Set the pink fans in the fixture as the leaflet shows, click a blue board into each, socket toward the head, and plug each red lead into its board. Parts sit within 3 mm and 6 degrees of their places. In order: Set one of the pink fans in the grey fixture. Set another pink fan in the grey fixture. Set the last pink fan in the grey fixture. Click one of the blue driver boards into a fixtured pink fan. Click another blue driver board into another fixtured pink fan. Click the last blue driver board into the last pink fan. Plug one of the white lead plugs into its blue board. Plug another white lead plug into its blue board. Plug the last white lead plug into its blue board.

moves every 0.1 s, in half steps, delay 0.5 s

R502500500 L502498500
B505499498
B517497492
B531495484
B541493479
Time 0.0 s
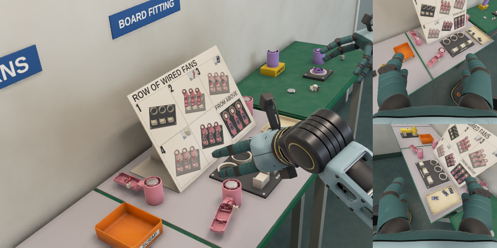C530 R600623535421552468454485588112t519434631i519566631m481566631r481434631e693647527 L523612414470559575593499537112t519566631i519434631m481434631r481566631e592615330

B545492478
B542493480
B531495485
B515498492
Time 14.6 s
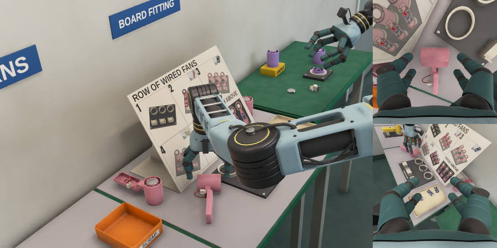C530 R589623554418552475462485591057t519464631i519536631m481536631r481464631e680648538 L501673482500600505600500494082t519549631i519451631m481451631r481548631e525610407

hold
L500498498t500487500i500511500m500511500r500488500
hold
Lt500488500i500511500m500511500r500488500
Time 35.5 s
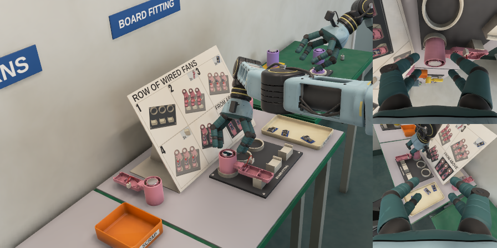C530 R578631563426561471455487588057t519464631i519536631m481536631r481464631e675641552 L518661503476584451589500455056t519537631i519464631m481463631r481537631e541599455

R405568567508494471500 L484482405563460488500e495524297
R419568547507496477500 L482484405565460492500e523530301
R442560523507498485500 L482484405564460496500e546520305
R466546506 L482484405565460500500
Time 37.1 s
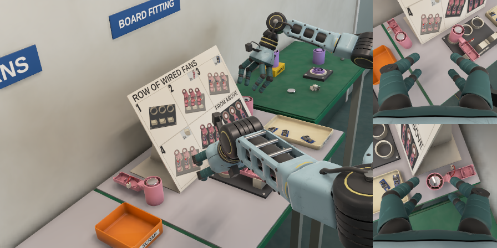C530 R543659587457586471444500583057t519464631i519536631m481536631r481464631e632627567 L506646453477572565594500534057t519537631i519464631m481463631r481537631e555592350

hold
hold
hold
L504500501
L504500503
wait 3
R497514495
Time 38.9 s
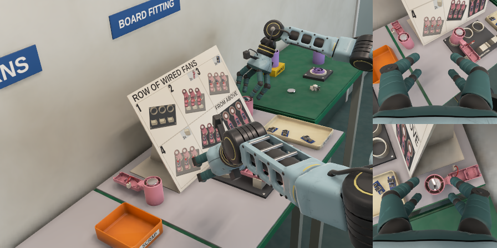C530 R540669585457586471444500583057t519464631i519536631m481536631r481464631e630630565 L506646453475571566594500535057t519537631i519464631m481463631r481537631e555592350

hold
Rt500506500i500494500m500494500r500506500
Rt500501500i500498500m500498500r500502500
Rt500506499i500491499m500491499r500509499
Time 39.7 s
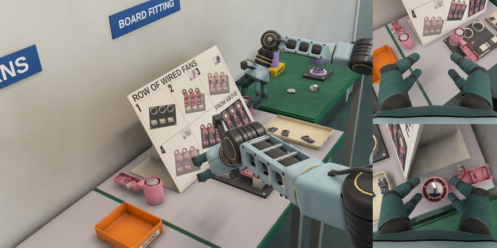C530 R538674584457586471444500583051t519467631i519534631m481534631r481466631e629631564 L506646452475571566594500535057t519537631i519464631m481463631r481537631e555592350

Rt500507499i500489498m500489498r500511498
Rt500511497i500482495m500482495r500518495
Rt500512497i500481494m500480494r500520494
R502496500r500520494
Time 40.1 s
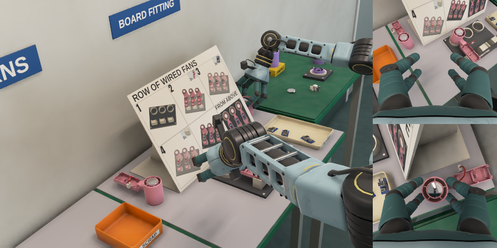C530 R538674584457586471444500583040t519472631i519528631m481528631r481472631e629631564 L506646452475571566594500535057t519537631i519464631m481463631r481537631e555592350

R508482500t500508498i500485496m500485496r500516496
R519466498t500506499i500489497m500488497r500513497
R542452486
R565448470500504500500e571512510
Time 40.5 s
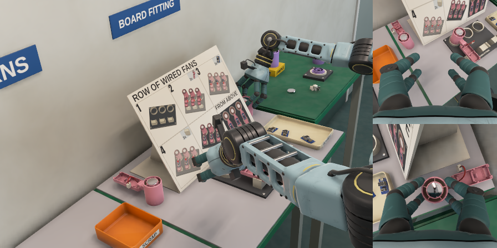C530 R538674584457586471444500583035t519474630i519525631m481526631r481473631e629631564 L506646452476571566594500535057t519537631i519464631m481463631r481537631e555592350

R577446452500518500500t500508498i500487496m500486496r500516495
R573444437500538500500t500510497i500485495m500484495r500518494
R545444435498556500500t500511497i500483495m500482494r500520494
R518450440498570500500e538514491
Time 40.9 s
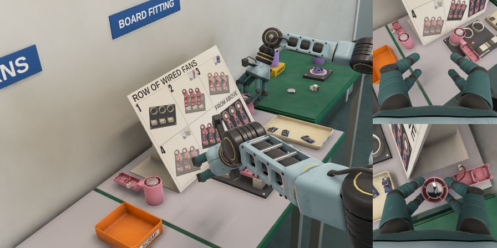C530 R541669584457586471444500583035t519474631i519525631m481526631r481473631e633631565 L506646453476571566594500535057t519537631i519464631m481463631r481537631e555592350

R496460448498578500500e505520485
R487472451498580500500e483524480
R487480453498580500500e468526475
R487486453498580500500e453528470
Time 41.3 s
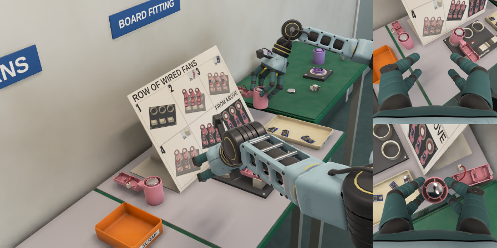C530 R553659575452586481461499592034t519475630i519525631m481526631r481474631e650633566 L506646453476571566594500535057t519537631i519464631m481463631r481537631e555591350

R487488453498582500500e443518477
R485490452498582500500e434498491
R485492452498582500500e428482502
R484496454500580500500e420472503
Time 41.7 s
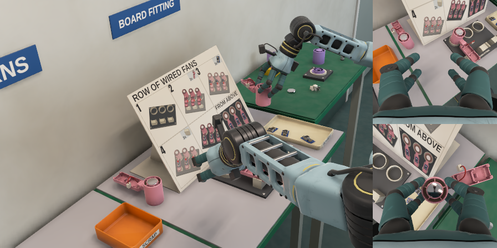C530 R551654566450586505508499600034t519475630i519525631m481526631r481474631e649637563 L506646453476571566594500535057t519537631i519464631m481463631r481537631e555591350

R486498455500580500500e413468497
R486498455498580500500e408464490
R484498454498580502500e404452489
R483498454498580502500e404416504
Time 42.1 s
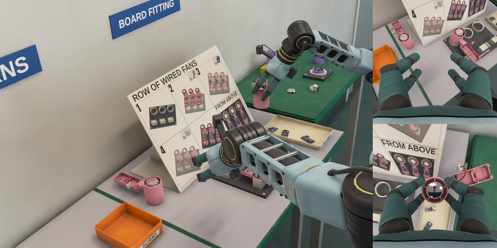C530 R548652558460587530560500580034t519475630i519525631m481526631r481474631e638638560 L506646452475571566594500535057t519537631i519464631m481463631r481537631e555591350

R484498456498580502500e405388508
R485500460498582500500e409378498
R487500463498582500500e415396477
R487500461498582502500e422418460
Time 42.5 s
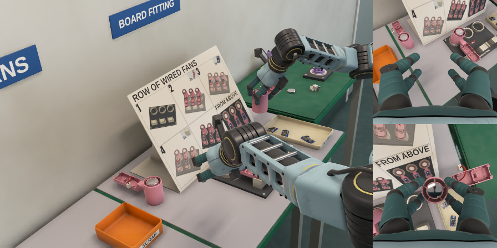C530 R545653550479587545590500543034t519475630i519525631m481526631r481474631e622632559 L506646452475571566594500535057t519537631i519464631m481463631r481537631e555591350

R485502460498582502500e433440448
R486506458498582502500e439458439
R486512458496582501500e449474437
R486520458497578504500e457482439
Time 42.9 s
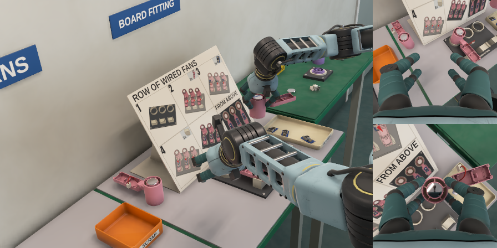C530 R542653543500587550600500501034t519475630i519525631m481526631r481474631e605613559 L506646452475571566594500535057t519537631i519464631m481463631r481537631e555591350

R487532463497572504500e462486442
R490544469500564502500e468494443
R494548480500546502500e480498457
R498546489500526502500e487504471
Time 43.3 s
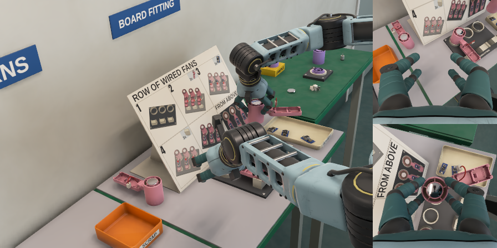C530 R540654536524587543588500452034t519475630i519525631m481526631r481474631e594604549 L506646452475571566594500535057t519537631i519464631m481463631r481537631e555591350

R501532496e495502485
hold
hold
hold
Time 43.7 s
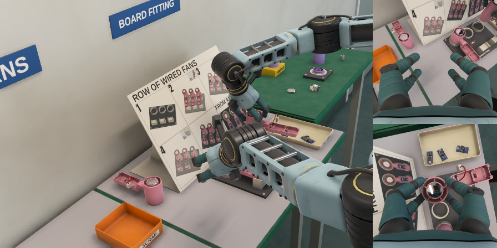C530 R538661530538587530562500422034t519475630i519525631m481526631r481474631e588603539 L506646452475571566594500535057t519537631i519464631m481463631r481537631e555591350

hold
Rt499510498i501482495m501482494r501519494
hold
hold
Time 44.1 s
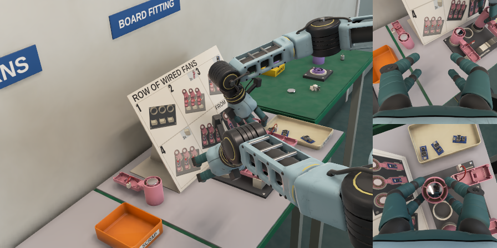C530 R537666529539588528559500419034t519475630i519525631m481526631r481474631e588603538 L506646452475571566594500535057t519537631i519464631m481463631r481537631e555591350

Ri501483495m501482494r501519494
hold
R504498503
hold
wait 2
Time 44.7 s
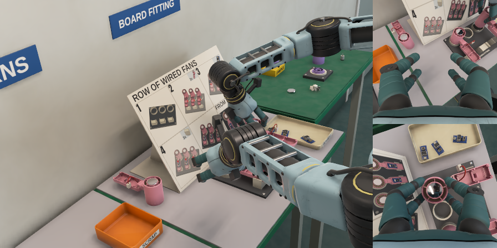C530 R537666529539588528559500419034t519474631i519525631m481526631r481474631e588603538 L506646452476571566594500535057t519537631i519464631m481463631r481537631e555591350

R506506501498500498500
R506514501
R506520503498500498500
R504522503
R504522501
R504520501
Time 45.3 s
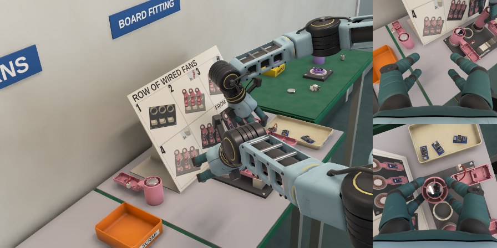C530 R538666530539588528559500419034t519474631i519525631m481526631r481474631e588603538 L506646452476571566594500535057t519537631i519464631m481463631r481537631e555591350

R504514499
hold
hold
hold
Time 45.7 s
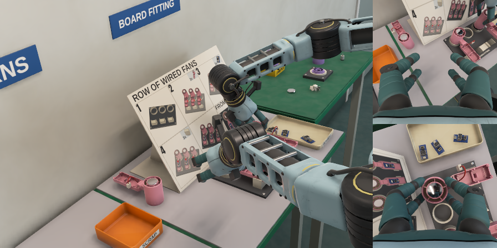C530 R538670530540587528559499419034t519474631i519525631m481526631r481474631e588605537 L506646452476571566594500535057t519537631i519464631m481463631r481537631e555591350

Rt500505499i501491498m501491498r501510498
Rt500501500i500501500m500501500r500501500
Rt500498500i500502500m500502500r500498500
Rt500496500i500504500m500504500r500496500
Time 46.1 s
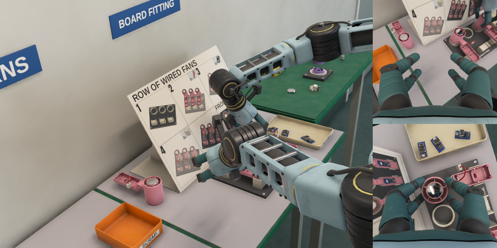C530 R538672530540587528559499419034t519474631i519525631m481526631r481474631e588606536 L506646452476571566594500535057t519537631i519464631m481463631r481537631e555591350

Rt500490500i500509500m500509500r500491500
Rt500490500i500510500m500509500r500491500
Rt500494500i500507500m500506500r500494500
Ri500503500
R500490500 L495500505496504499500
R496478497 L480500510490510498500
R491454494500496500500 L455502520482518499500
